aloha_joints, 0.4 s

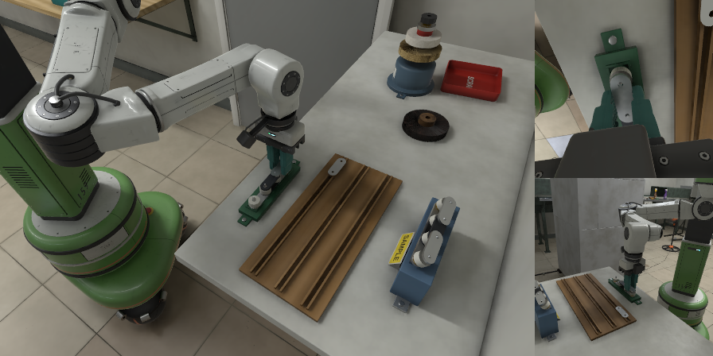R joints 87 80 -99 130 77 -89 -14, 694 -202 46, 0 0 -100, 85 -52 0, 21. Torso joints 401. Base. Camera 728 -751 593, -8 68 -73, 100 7 -5
[1.513, 1.399, -1.731, 2.276, 1.338, -1.557, -0.241, 0.22, 0.401, 0.000, 0.000, 0.000]

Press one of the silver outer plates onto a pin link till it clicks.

[1.512, 1.397, -1.734, 2.275, 1.336, -1.556, -0.242, 0.38, 0.401, 0.000, 0.000, 0.000]
